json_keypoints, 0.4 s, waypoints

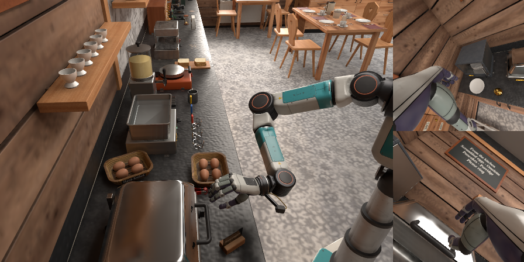R 534 -400 1130, 65 -49 -57, 46 -34 82, 40, tips 15 20 121, 21 75 123, 4 75 123, -12 75 120, -27 75 107. L 521 -8 1596, 0 0 -100, -100 0 0, 93, tips 15 10 122, 21 -103 119, 4 -105 123, -13 -106 119, -28 -101 98. Camera 1013 -53 1819, -60 -55 -58, -67 74 -1
{"right": {"points": [455.8, -341.2, 1199.1, 520.6, -390.1, 1105.7, 548.1, -410.6, 1154.9], "thumb": [15.1, 19.8, 121.5], "index": [21.2, 74.5, 122.9], "middle": [4.0, 75.1, 122.8], "ring": [-12.4, 75.0, 119.8], "little": [-27.2, 75.1, 107.3]}, "left": {"points": [520.8, -8.1, 1715.7, 464.2, -8.0, 1595.8, 577.3, -8.0, 1595.7], "thumb": [15.0, 9.7, 122.0], "index": [21.3, -103.4, 119.1], "middle": [4.0, -104.9, 122.9], "ring": [-12.6, -105.6, 119.4], "little": [-28.4, -101.5, 98.4]}}

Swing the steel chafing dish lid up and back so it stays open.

{"right": {"points": [465.5, -348.8, 1161.9, 531.7, -398.8, 1071.2, 556.3, -417.1, 1115.1], "thumb": [15.2, 23.5, 121.5], "index": [20.7, 69.8, 122.9], "middle": [4.1, 70.1, 122.8], "ring": [-12.4, 68.8, 119.8], "little": [-27.8, 70.9, 107.7]}, "left": {"points": [520.9, -8.2, 1715.9, 464.3, -8.2, 1595.9, 577.4, -8.2, 1595.8]}}
